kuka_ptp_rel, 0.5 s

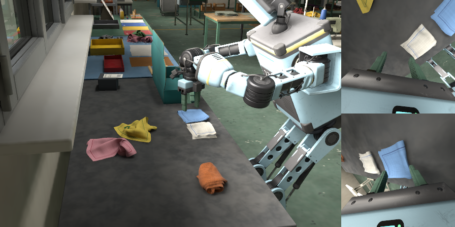R joints 88 48 -66 109 90 -72 54, 480 -137 70, 1 51 -86, 0 -86 -51, 60. L joints 111 30 -74 89 84 -103 -2, 552 157 160, 0 0 -100, -87 -50 0, 60. Torso joints 397. Base. Camera 882 1481 710, -17 -90 -40, -98 17 2

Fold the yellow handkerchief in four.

R: PTP_REL {A1 11.43, A2 -10.55, A3 -4.74, A4 -4.68, A5 -4.08, A6 -14.58, A7 9.59}
L: PTP_REL {A1 -0.02, A2 0.02, A3 -0.01, A4 0.05, A5 0.00, A6 0.01, A7 0.03}
